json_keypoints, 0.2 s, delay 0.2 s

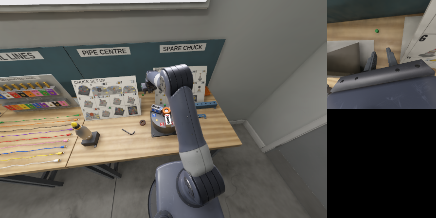R 690 218 114, 38 25 -89, 32 -94 -13, 30. Base. Head -5 50. Camera 18 147 699, 64 -6 -77, -9 -100 0
{"arm": {"points": [644.9, 188.0, 220.9, 682.0, 241.2, 116.9, 698.2, 194.3, 110.7]}, "base": [0.0, 0.0, 0.000], "head": [-0.088, 0.874]}

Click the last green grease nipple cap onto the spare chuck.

{"arm": {"points": [668.4, 205.7, 186.4, 692.7, 264.7, 81.8, 711.0, 219.2, 72.3]}, "base": [0.1, 0.1, 0.000]}
